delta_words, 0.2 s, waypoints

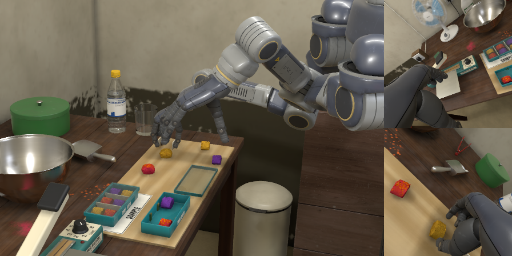R -64 740 1713, 0 100 0, -99 0 11, 25, tips 15 19 124, 15 75 126, 7 43 74, -9 41 66, -21 39 60. L 17 468 1122, 0 100 0, 100 0 -7, 96, tips 15 12 123, 21 -106 124, 4 -106 125, -13 -107 122, -28 -104 102. Camera 793, 1 37 93, 100 -2 0

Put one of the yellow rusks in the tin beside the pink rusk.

R down 27 near 1 tipaway 0 open 6t500496500i500504500m500500499l500500499 L down 1 tipaway 0
